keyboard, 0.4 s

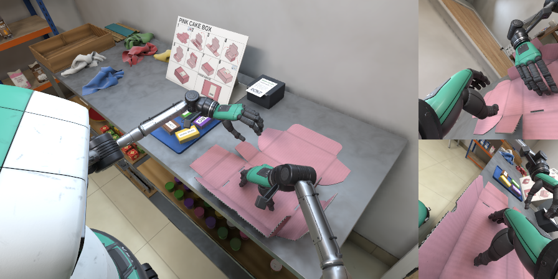R 73 695 442, -1 100 3, -64 -3 77, 96, tips 15 -12 123, 21 105 124, 4 107 125, -13 107 122, -28 104 102. L 70 609 616, 60 75 -27, -68 66 32, 56, tips 17 -15 124, 21 -85 125, 4 -86 125, -12 -86 122, -27 -88 109. Base. Camera 1510, -7 71 70, 99 10 0

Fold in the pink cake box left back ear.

L> a16 f49 w24 z6 thumb -4 10 0
